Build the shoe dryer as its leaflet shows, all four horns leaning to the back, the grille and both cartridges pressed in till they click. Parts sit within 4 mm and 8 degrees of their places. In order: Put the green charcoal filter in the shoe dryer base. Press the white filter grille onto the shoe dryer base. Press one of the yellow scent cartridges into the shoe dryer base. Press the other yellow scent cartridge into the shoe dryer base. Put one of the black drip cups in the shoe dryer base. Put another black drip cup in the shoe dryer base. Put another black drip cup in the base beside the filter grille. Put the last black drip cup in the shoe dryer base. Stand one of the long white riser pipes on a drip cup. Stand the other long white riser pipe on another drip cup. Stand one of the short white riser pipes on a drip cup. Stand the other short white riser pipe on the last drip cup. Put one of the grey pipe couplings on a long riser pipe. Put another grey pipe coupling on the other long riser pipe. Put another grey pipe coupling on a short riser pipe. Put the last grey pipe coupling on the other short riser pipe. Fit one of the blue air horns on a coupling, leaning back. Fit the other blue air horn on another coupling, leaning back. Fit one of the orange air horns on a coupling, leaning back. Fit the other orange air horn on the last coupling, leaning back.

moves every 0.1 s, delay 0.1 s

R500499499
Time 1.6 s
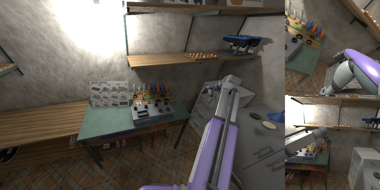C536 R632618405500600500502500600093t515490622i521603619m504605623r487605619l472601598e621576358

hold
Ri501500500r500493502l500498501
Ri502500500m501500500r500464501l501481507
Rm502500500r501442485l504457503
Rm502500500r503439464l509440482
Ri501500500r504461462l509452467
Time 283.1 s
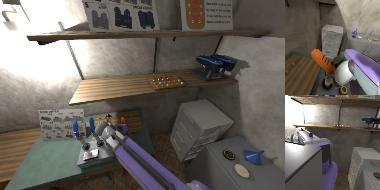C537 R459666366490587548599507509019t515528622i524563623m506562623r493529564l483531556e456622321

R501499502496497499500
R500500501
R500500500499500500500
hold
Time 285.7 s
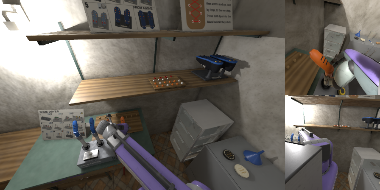C537 R460666366488589543599507514035t515522622i524573623m506572623r492532577l482532570e458621321

R504490476500499500500
R496488471500497499500
R487488468500495498500
R477489465499492498500
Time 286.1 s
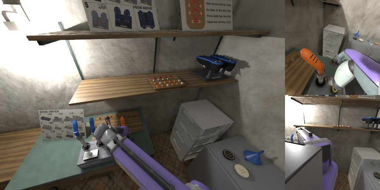C537 R460663356487589543599506515035t515522622i524573623m506572623r492531578l482533570e460618312

R470489464499490499500
R466489463499489499500
R465489463500489498500
R465490463500489498500
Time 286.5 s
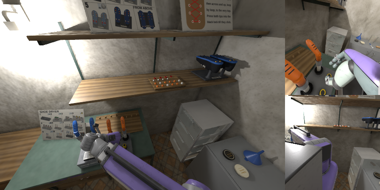C537 R450659344485590542596504526035t515522622i524573623m506572623r492531578l482533570e453615298

R465490465499490499500
R468491468499491499500
R472492472500491499500
R479494478500493499500
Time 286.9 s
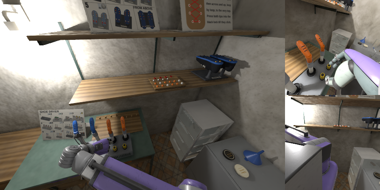C537 R434654327481590539591501541035t515522622i524573623m506572623r492531578l482533570e443612285

R486495485499495500500
R494497493
R499499498
R501500500500500500500
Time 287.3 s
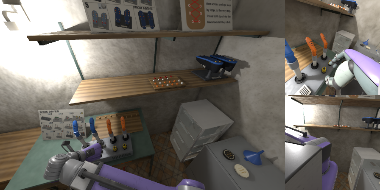C537 R427652320479590537588500548035t515522622i524573623m506572623r492531578l482533570e439611279

hold
hold
hold
hold
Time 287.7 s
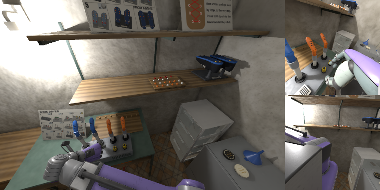C537 R427652320480590537588500548035t515522622i524573623m506572623r492531578l482533570e439611279

hold
hold
hold
hold
